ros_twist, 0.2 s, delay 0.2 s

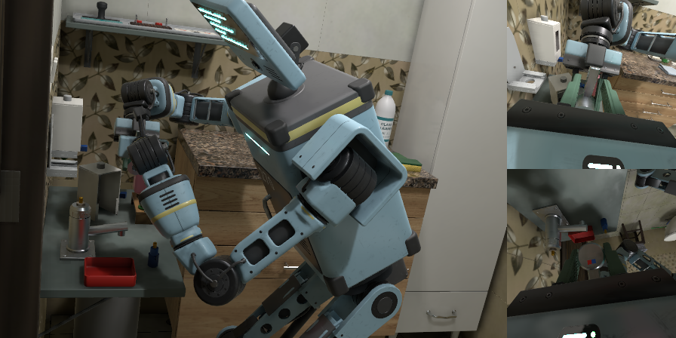R 418 -183 949, 6 66 -75, -100 5 -3, 41. L 416 -174 1015, -8 -98 -16, -100 8 -3, 36. Base. Camera 672 1279 1441, -35 -89 -30, -94 32 14

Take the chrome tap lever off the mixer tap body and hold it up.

right_twist: {linear: {x: 0.014, y: -0.070, z: 0.017}, angular: {x: -0.15, y: -0.27, z: 0.19}}
right_gripper: {position: 0.031}
left_twist: {linear: {x: 0.005, y: 0.097, z: 0.015}, angular: {x: 0.00, y: 0.00, z: 0.00}}
left_gripper: {position: 0.036}
cmd_vel: {linear: {x: 0.000, y: 0.000}, angular: {z: 0.00}}
